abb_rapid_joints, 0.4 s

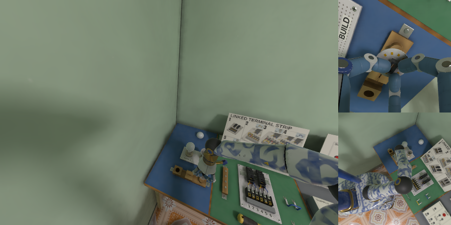R joints 16 42 71 120 131 -55 67, 358 241 73, 0 0 -100, -97 -26 0, 13, tips 0 -15 132, 12 7 132, -13 7 132. Torso joints 484. Base. Camera 8 205 724, 63 50 -59, 62 -78 0
MoveAbsJ [16.5,41.5,70.7,120.2,130.9,-55.4,66.8], vmax, fine, tool0;
g_MoveTo 13.2;
Set_thumb [0.0,-14.8,131.9];
Set_index [12.3,7.2,132.3];
Set_middle [-12.7,7.3,132.1];
Set_torso [484.1];
Set_base [0.0,0.0,0.0];

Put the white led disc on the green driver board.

MoveAbsJ [13.3,44.7,70.3,105.5,133.5,-65.2,58.1], vmax, fine, tool0;
g_MoveTo 0.0;
Set_thumb [0.0,-4.8,124.9];
Set_index [-2.7,-1.8,120.4];
Set_middle [2.3,-1.7,120.1];
Set_base [0.1,0.0,0.0];
